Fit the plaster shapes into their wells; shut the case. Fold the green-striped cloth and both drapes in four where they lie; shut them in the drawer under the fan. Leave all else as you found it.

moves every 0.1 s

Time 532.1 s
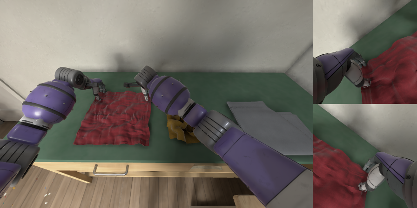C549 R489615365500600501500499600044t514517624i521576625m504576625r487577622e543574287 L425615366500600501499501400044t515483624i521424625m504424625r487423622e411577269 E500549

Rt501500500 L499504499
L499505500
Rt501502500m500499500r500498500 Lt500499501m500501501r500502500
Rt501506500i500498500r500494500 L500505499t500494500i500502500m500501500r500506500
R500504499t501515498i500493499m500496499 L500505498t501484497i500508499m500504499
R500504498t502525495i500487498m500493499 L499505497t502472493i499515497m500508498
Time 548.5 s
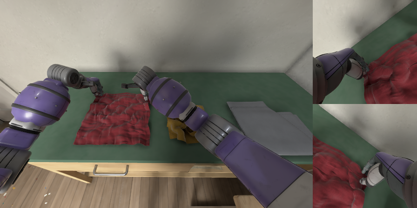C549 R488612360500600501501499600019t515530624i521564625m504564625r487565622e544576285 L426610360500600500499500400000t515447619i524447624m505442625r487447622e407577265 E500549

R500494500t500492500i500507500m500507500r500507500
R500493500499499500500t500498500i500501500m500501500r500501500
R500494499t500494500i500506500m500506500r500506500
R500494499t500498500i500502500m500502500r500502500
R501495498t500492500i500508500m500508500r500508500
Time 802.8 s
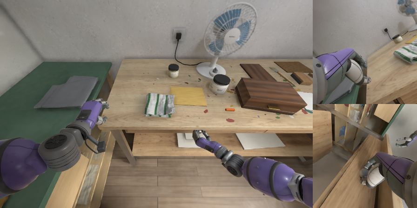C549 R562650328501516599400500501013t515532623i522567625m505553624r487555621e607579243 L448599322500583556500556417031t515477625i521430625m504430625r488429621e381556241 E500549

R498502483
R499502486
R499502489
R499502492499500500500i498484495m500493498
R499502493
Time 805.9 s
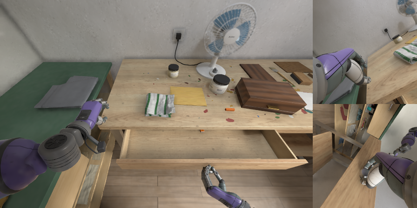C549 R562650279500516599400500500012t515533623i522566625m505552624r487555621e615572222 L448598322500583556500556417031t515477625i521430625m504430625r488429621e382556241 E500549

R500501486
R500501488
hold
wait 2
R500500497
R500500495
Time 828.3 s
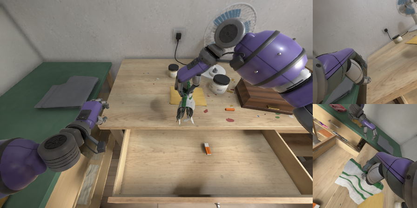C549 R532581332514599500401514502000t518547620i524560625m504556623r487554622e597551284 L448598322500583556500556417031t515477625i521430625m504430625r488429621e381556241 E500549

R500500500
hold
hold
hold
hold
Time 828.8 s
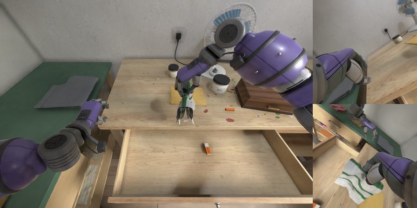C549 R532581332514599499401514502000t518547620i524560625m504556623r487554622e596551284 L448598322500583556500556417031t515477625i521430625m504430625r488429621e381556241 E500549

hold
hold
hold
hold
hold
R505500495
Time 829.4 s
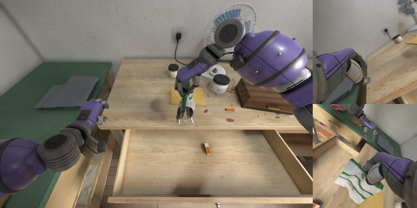C549 R532581332514599499401514502000t518547620i524560625m504556623r487554622e596551284 L448598322500583556500556417031t515477625i521430625m504430625r488429621e381556241 E500549

R510501490
R516501484500500499500
R520501480
R521501479e522495479
R521501478500500499500
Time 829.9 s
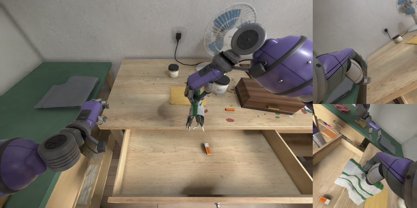C549 R542581323515599500401515502000t518547620i524560625m504556623r487554622e605551276 L448598322500583556500556417031t515477625i521430625m504430625r488429621e381556241 E500549

R521501478
R520501478
R520501479
R521501479499500499500
R521501479
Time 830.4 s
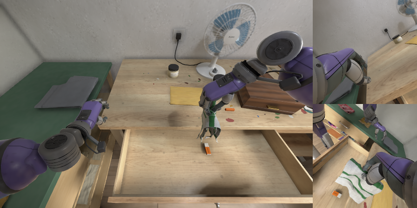C549 R553582311517599500401517503000t518547620i524560625m504556623r487554622e616548263 L448599322501583556500556417031t515477625i521430625m504430625r488429621e381556241 E500549

R521501479500500499500
R522501480500500499500
R522502481500499499500
R524505484499499498500
R525507487499500498500
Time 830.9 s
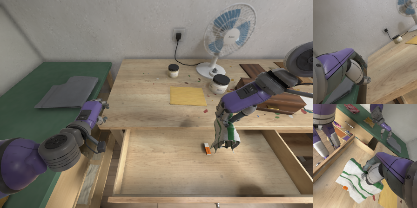C549 R565583301519598500402519502000t518547620i524560625m504556623r487554622e623542248 L448599322501583556500556417031t515477625i521430625m504430625r488429621e382556241 E500549

R526508490500500498500
R527508491500500498500
R527508491500500498500
R527509491500500498500
R526509491500500498500
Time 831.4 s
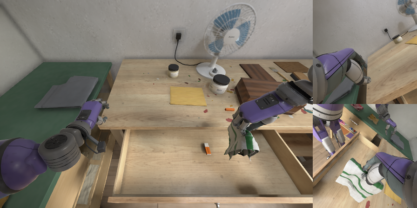C549 R579588296522598500402522502000t518547620i524560625m504556623r487554622e627534236 L448599322500583556500556417031t515477625i521430625m504430625r488429621e382556241 E500549

R527509491500499498500
R527508491500499498500
R527508490499500498500
R527509491500500497500
R527509491
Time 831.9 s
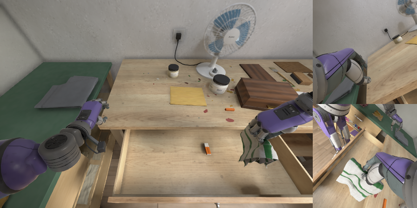C549 R594593291526597500403526501000t518547620i524560625m504556623r487554622e628526228 L448599322500583556500556417031t515477625i521430625m504430625r488429621e382556241 E500549

R527508491500500498500
R526508491500500498500
R527509491500500498500
R527510492500499497500
R526511494500499497500e500500493
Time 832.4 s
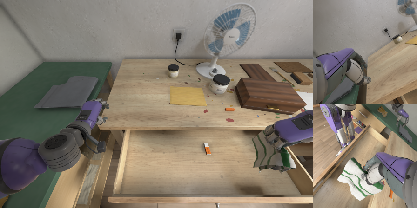C549 R608597287530595500405530500000t518547620i524560625m504556623r487554622e627521222 L448599322500583556500556417031t515477625i521430625m504430625r488429621e382556241 E500549

R526512495500500497500e500501496
R526513497500500497500
R526514497500500497500
R525515498500500497500
R525514498500500496500
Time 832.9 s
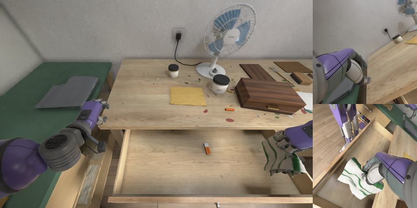C549 R622605285534594500406534500000t518547620i524560625m504556623r487554622e628522222 L448599322500583556500556417031t515477625i521430625m504430625r488429621e382556241 E500549

R526514498500500496500
R526514498500500497500
R526515497500500497500
R524515498500500496500
R521517498500500496500
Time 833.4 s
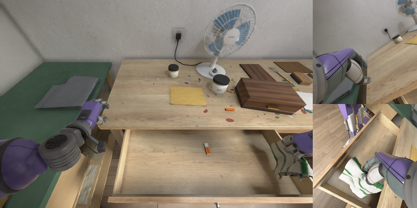C549 R636613284540592500408540500000t518547620i524560625m504556623r487554622e628524224 L448599322500583556500556417031t515477625i521430625m504430625r488429621e382556241 E500549

R518521498500500495500
R511523498500500495500
R503523499500500495500
R493521499500500496500
R483518500
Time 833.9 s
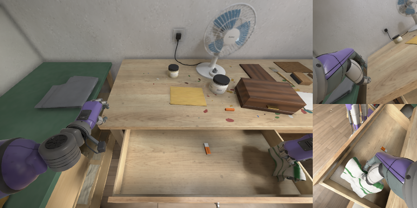C549 R638624283547588500412547500000t518547620i524560625m504556623r487554622e628529227 L448599322500583556500556417031t515477625i521430625m504430625r488429621e381556241 E500549

R477514500500500498500
R473512500
R471511500500500499500
R471510500501500499500
R475507499
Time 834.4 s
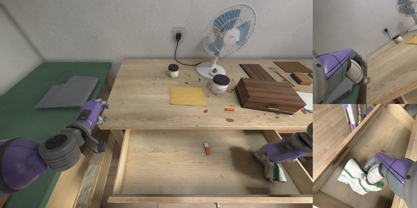C549 R624630283549587501413549500000t518547620i524560625m504556623r487554622e628532229 L448599322500583556500556417031t515477625i521430625m504430625r488429621e382556241 E500549

R479506499500500499500
R484505500
R488503500
R494501500
hold
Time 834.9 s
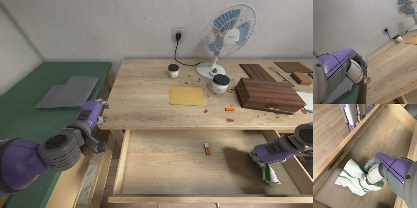C549 R617632283550587500413550500000t518547620i524560625m504556623r487554622e628533230 L448599322500583556500556417031t515477625i521430625m504430625r488429621e382556241 E500549

hold
hold
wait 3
R497502500
R493504500
R488506500500500499500
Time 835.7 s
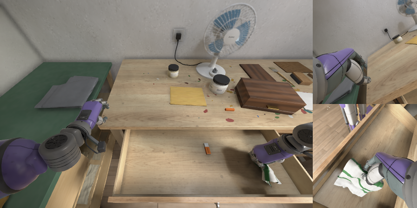C549 R616633283550587500413550500000t518547620i524560625m504556623r487554622e628534230 L448599322500583556500556417031t515477625i521430625m504430625r488429621e382556241 E500549

R486507500
R486508499499500499500
R486508499
R485509500500500499500
R487510500
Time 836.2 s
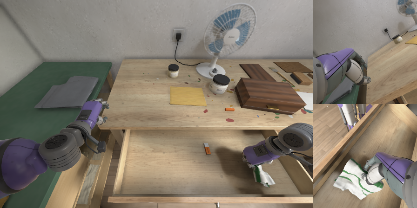C549 R609637283551586500414551500000t518547620i524560625m504556623r487554622e627539233 L448599322500583556500556417031t515477625i521430625m504430625r488429621e382556241 E500549

R488511499500500499500
R488511499
R488511500
R488512501500500499500
R488513501
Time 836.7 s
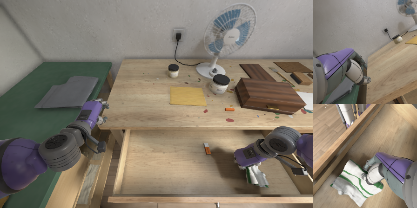C549 R602643283553585500415553500000t518547620i524560625m504556623r487554622e626545235 L448599322500583556500556417031t515477625i521430625m504430625r488429621e382556241 E500549

R489513500500500499500
R490513499500500499500
R491513499
R492514500500500499500
R492514500500500498500
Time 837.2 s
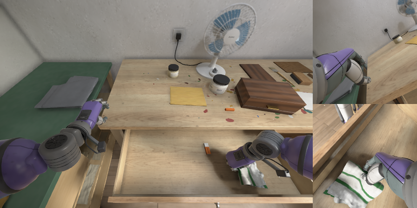C549 R597650283554584499416554500000t518547620i524560625m504556623r487554622e624551238 L448599322500583556500556417031t515477625i521430625m504430625r488429621e382556241 E500549

R492513500
R494511500500499498500
R496508500
R497506500500500499500
hold
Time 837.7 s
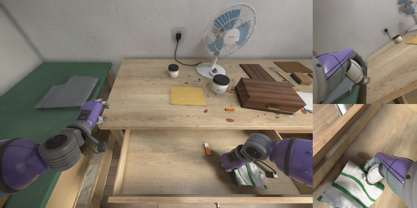C549 R594655283557582500418557500000t518547620i524560625m504556623r487554622e622556240 L448599322500583556500556417031t515477625i521430625m504430625r488429621e382556241 E500549

hold
hold
hold
R501501500500500501500t501516493i496482493m500497499
R502501500501500503500t499503499i497490497m500500501r500504500
R502501500501500504500t498488503i498500499m500506502r500508500
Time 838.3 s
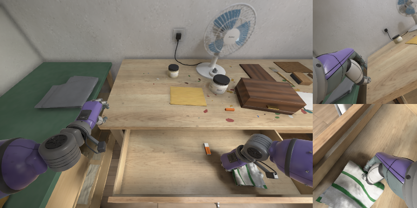C549 R595656283554584500416554500000t516547621i521561626m504556624r487556622e622556240 L448599322500583556500556417031t515477625i521430625m504430625r488429621e382556241 E500549

R502500500500500504500t499486504i500500499m500505502r500507500
R502500500500500504500t499480504i500506500m500510502r500508500
R501500501500500504500t499490502i500504501m500503501r500503500
R498500500500500503500t500491500i500507500m500506500r500506500
R496499500500500503500t500499500i500501500m500501500r500502500
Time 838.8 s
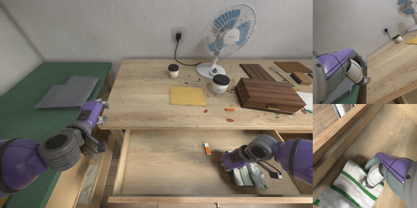C549 R594656283549587500413549500023t515527624i521566625m504565625r487566622e623555239 L448599322500583556500556417031t515477625i521430625m504430625r488429621e382556241 E500549

R494498500500500504500t500495500i500505500m500505500r500506500
R493498500500500505500t500499500i500502500m500502500r500502500
R491497500500500505500t500496500i500504500m500504500r500504500
R489495500500500506500i500503500
R489492500500500507500
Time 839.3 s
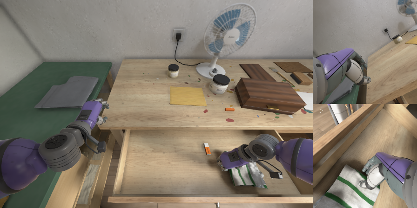C549 R589654283540592500408540500032t515523624i521570625m504570626r487571622e623554238 L448599322500583556500556417031t515477625i521430625m504430625r488429621e382556241 E500549

R490488500500500508500r500501500
R493482500500500508500
R494476500500500508500
R497471500500500509500
R499468500500501510500
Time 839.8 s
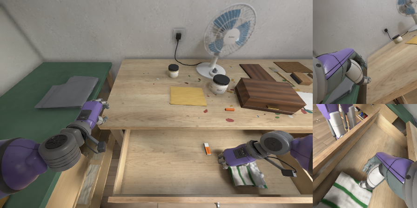C549 R586642283526597501403526500033t515523624i521571625m504570626r487571622e625547236 L448599322500583556500556417031t515477625i521430625m504430625r488429621e382556241 E500549

R501468500500501510500
R502470500499500509500
R502475500500500508500
R501480500500500506500
R501489500
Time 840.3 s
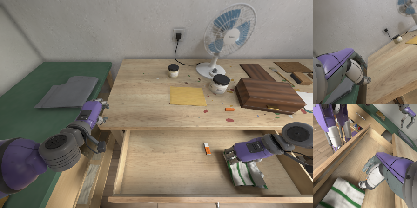C549 R586629283512599501401512501033t515523624i521571625m504570626r487571622e627536231 L448599322500583556500556417031t515477625i521430625m504430625r488429621e382556241 E500549

hold
hold
hold
R499495501500500501500m500501500r500501500 L504499501498503501500m500499500
R499489502500500502500t500499500i500501500m500502500 L510498501497507502500t500501500i500499500m500498500r500499500
R500483504500500503500r500501500 L515497502495512502500
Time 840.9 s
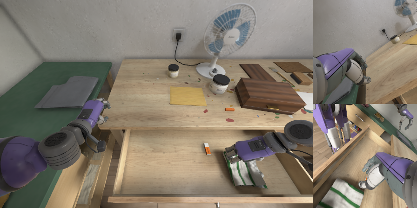C549 R586627283511599500401511501034t515523624i521571625m504571626r487572622e628535231 L450598323502584554495554416032t515477625i521430625m504430625r488429621e382556242 E500549

R500480505500500504500t500498500i500502500m500502500r500502500 L518497502493514502500t500502500i500499500r500498500
R499478506500501504500 L519495503492515503500i500499500m500499500
R499477506499501503500t500498500i500502500m500502500r500502500 L520495503493516503500i500499500m500499500
R500477507499501503500t500498500 L521495503493516503500i500499500r500499500
R500479508500500504500t500498500i500502500m500502500r500502500 L520496502492516503500t501502500i500498500m500498500r500499500
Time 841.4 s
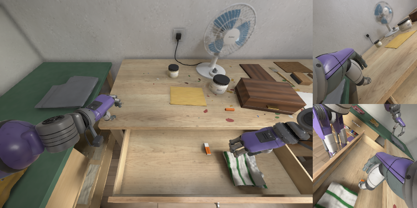C549 R585615286505600500400505502039t515520624i521574625m504574626r487574622e628531229 L461597324510591541469542415035t514478625i521428625m504428625r488427621e382553247 E500549

R500481510500500504500t500498500 L520496503492515503500m500499500r500499500
R499483511500500504500t500498500 L520496503493515503500m500498500r500499500
R499485513500501504500i500501500 L521496503493516503500i500499500m500499500r500499500
R500486515500501503500i500501500m500501500r500501500 L521496503493516502500t500501500i500499500m500499500r500498500
R499488517500500503500 L521496503492515503500i500499500m500499500
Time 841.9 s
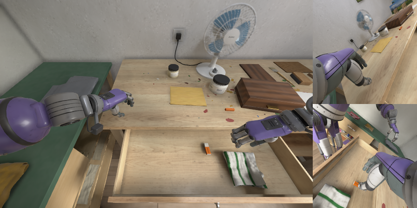C549 R585606293498600500400498503042t515518624i521576625m504575626r487576622e628531230 L472595324514596525443529423039t515480625i521426625m504426625r487426621e385551257 E500549

R499490518500500503500t500499500i500501500m500501500r500501500 L520496503492515503500t500502500i500498500m500498500r500498500
R499492520500500504500r500501500 L521497502493516504500
R500493522500500504500t500498500i500501500m500501500r500501500 L522498502495515505500t500502500r500499500
R500493523500500503500 L523499501496515507500i500499500m500499500r500499500e518494529
R500493522500500503500i500501500m500502500r500501500e496511517 L523499501496515508500t500502500i500498500m500499500r500498500
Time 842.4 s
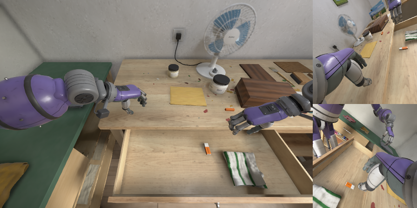C549 R584602303491600500400491502045t514517624i521577625m504577626r487577622e626539237 L483593325510599511422515439043t515482625i521424626m504424625r487424621e393549271 E500549

R500494522500500503500i500501500r500501500 L523499501496515508500m500499500
R500493523501500503500t501499500i500502500r500502500 L523500500496515508500t500502500m500498500r500498500
R499494523500500503500 L523500500497515508500i500499500
R499494523500500503500t500498500m500501499 L523500501497515508500t500502500i500498500m500498500r500498500
R499494523500500503500 L524500501497515508500
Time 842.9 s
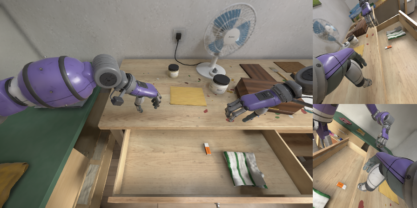C549 R584598315486599499401486502048t515516624i521579625m504578626r487579622e623545247 L495593325497600503407498463048t515484625i521422625m504421626r487421621e406546285 E500549

R500494522501500503500i500501500r500501500 L523500501497514508500t500502500i500498500m500498500r500498500
R500493523501500503500t500499500m500501500 L524500500497515508500
R500493522500500503500t500499500i500501500r500501500 L523500500496515508500t500502500i500498500m500498500r500498500
R500495520500500503500 L520500500497513507500i500499500r500499500
R500496516500500503500 L517500500498511506500i500499500r500499500
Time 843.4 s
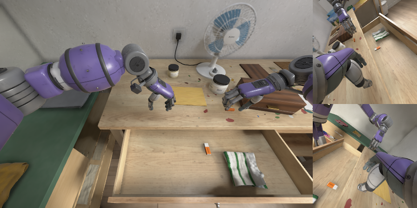C549 R583595327480598500402480502051t515514624i521580625m504580625r487580622e618549258 L506593325483599500402483489052t515487625i521419625m504419626r487419621e422544295 E500549

R499496513 L513500499498508504500
R499497509 L509499500499506503500
L505500500
R500500501
hold
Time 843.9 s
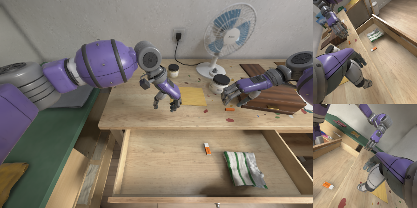C549 R583594331478598500402478502051t515514624i521580625m504580625r487580622e615550262 L510593325478598500402478498053t515487625i521419625m504419626r487418621e429543298 E500549

R500500500
B500500501
B498501508
B495504522
B491506539
B487508553
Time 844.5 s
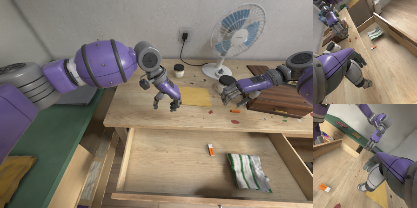C549 R583594331478598500402478502051t515514624i521580625m504580625r487580622e615550262 L510593325478598500402478498053t515487625i521419625m504419626r487418621e429543298 E500549

B485509563
B483510570
B483511573
B483511571
B484510565
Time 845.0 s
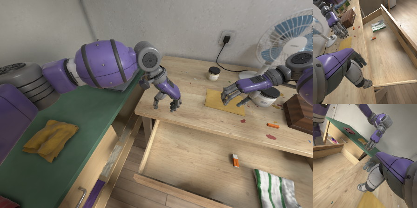C549 R583594331478598500402478502051t515514624i521580625m504580625r487580622e616550262 L510593325478598500402478498053t515487625i521419625m504419626r487418621e429543298 E500549

B487508556
B490506545
B493504529
R501501501500500501500 B497502514
B500501506
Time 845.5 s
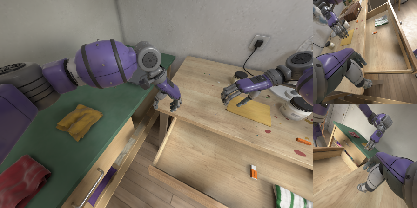C549 R583593331478598500402478502051t515514624i521580625m504580625r487580622e616550262 L510593325479598500402479498053t515487625i521419625m504419626r487418621e429544298 E500549

B502501510
B503501520
B503502530
B504503539
B505505547
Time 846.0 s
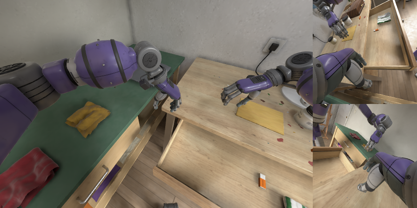C549 R583594331477597500403477502051t515514624i521580625m504580625r487580622e615550262 L510593325478598500402478498053t515487625i521419625m504419626r487418621e429543298 E500549

B506505555
B506505561
B507506568
B507507572
B508507575
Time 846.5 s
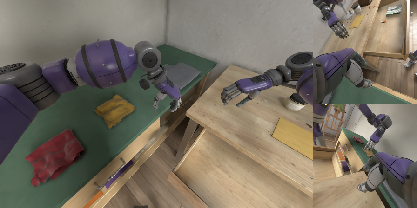C549 R583594331478597500403478502051t515514624i521580625m504580625r487580622e615550262 L510593325478598500402478498053t515487625i521419625m504419626r487418621e429543298 E500549

B508507579
B508507582
B508507584
B509508586
B509508584
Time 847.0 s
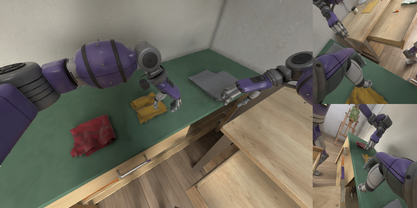C549 R583594331477597500403478502051t515514624i521580625m504580625r487580622e615550262 L510593325478598500402478498053t515487625i521419625m504419626r487418621e429543298 E500549

B508507581
B508507580
B508507574
B507506570
B506506565
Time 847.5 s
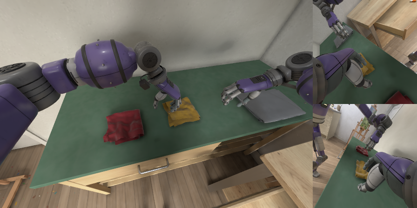C549 R583594331478597499403478502051t515514624i521580625m504580625r487580622e615550262 L510593325478598500402478498053t515487625i521419625m504419626r487418621e429543298 E500549

B506505559
B506504553
B505504544
B504503536
B503502527
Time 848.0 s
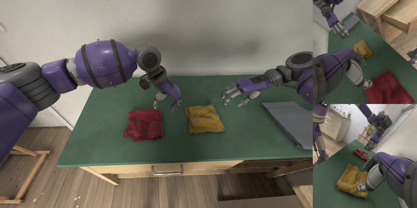C549 R583594331478597500403478502051t515514624i521580625m504580625r487580622e615550262 L510593325478598500402478498053t515487625i521419625m504419626r487418621e429543298 E500549

B502501518
B501501509
hold
hold
R500505500 L500505500
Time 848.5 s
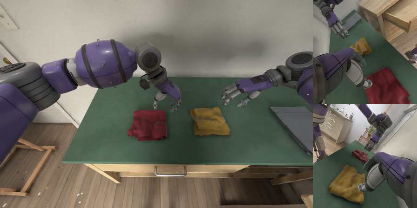C549 R583594331478597500403478502051t515514624i521580625m504580625r487580622e615550262 L510593325478598500402478498053t515487625i521419625m504419626r487418621e429543298 E500549

R501511500 L500511500t500501500i500499500
R501516500 L499517500500501499500
R502519500 L498519500
R502521499 L498521500
R502522499501499499500 L499522501500501500500m500499500r500499500
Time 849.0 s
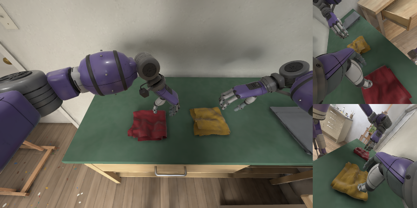C549 R584602331477597500403477502051t515514624i521580625m504580625r487580622e614554262 L510602325479598500402479499054t515488625i521418625m504419626r487418621e429548297 E500549

R502521500 L499521500
R501522500 L499522500500501499500
R501521500 L499522500t500501500
R501522499 L499522500
R501521500 L500521500
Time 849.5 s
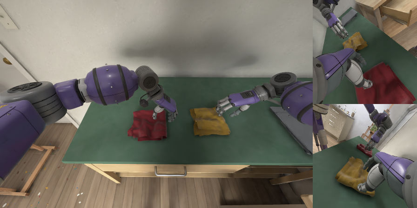C549 R585614330478598500402478501051t515514624i521580625m504580625r487580622e612558263 L509613325480598500402480500055t515488625i521418625m504418626r487418621e429555295 E500549

R501521500 L500521500
R500519500 L500519500e502506498
R500516500 L500516500
R500512500 L500512500
R500509500 L500509499
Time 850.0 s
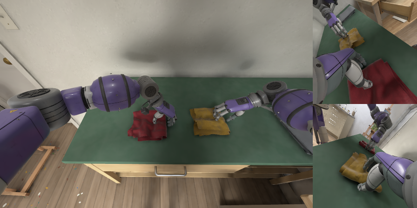C549 R585623330478598500402478501051t515514624i521580625m504580625r487580622e608562265 L509623325480598500402480500055t515489625i521418625m504418626r487418621e431558294 E500549

R500504500 L500504500
hold
hold
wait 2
R500502500 L500502501
R500504500t500502500i500498500m500498500r500498500 L499504501t500498500i500502500m500502500r500502500
